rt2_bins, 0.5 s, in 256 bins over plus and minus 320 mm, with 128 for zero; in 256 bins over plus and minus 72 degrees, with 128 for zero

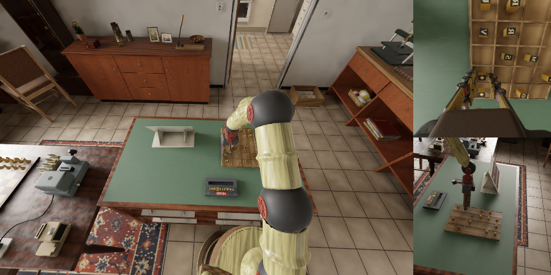R 604 202 45, 0 0 -100, 26 -97 0, 31. Base. Camera 51 212 941, 58 14 -81, 23 -97 0

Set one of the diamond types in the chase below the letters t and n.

0 128 128 128 128 128 128 228 128 128 128
